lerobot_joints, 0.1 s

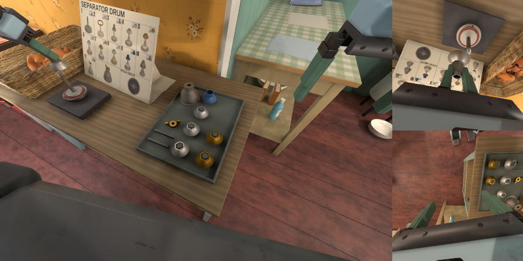R joints 152 40 -90 109 -61 100 -109, 431 -169 280, 0 0 -100, 0 100 0, 110. L joints 134 76 -86 78 94 -82 -11, 561 569 201, 41 -9 -91, 22 98 0, 22. Torso joints 349. Base. Camera 205 16 440, 57 13 -81, 22 -98 0
{"right_j1.pos": 151.5, "right_j2.pos": 40.4, "right_j3.pos": -90.1, "right_j4.pos": 109.1, "right_j5.pos": -61.4, "right_j6.pos": 100.4, "right_j7.pos": -108.7, "right_grip.pos": 100, "left_j1.pos": 133.5, "left_j2.pos": 76.2, "left_j3.pos": -86.3, "left_j4.pos": 78.1, "left_j5.pos": 94.1, "left_j6.pos": -81.6, "left_j7.pos": -10.5, "left_grip.pos": 20, "t1.pos": 348.7, "forward.pos": 0.0, "left.pos": 0.0, "turn_left.pos": 0.0}

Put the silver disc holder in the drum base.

{"right_j1.pos": 151.5, "right_j2.pos": 40.5, "right_j3.pos": -90.1, "right_j4.pos": 109.1, "right_j5.pos": -61.4, "right_j6.pos": 100.5, "right_j7.pos": -108.7, "right_grip.pos": 100, "left_j1.pos": 131.7, "left_j2.pos": 76.9, "left_j3.pos": -85.8, "left_j4.pos": 74.6, "left_j5.pos": 95.1, "left_j6.pos": -80.2, "left_j7.pos": -16.0, "left_grip.pos": 12, "t1.pos": 348.7, "forward.pos": -0.1, "left.pos": 0.1, "turn_left.pos": 0.0}
